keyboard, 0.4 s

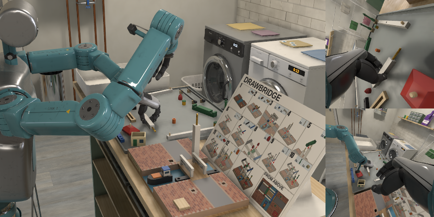R -27 380 1132, -35 93 15, 39 0 92, 30, tips 15 24 124, 21 69 125, 4 69 125. L -50 649 1408, -10 94 33, -95 1 -32, 13, tips 16 -32 125, 21 -60 126, 4 -60 126. Base. Camera 673, 0 39 92, 100 -1 0

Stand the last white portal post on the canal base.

R> x1 L> r11 x13 thumb -1 2 0
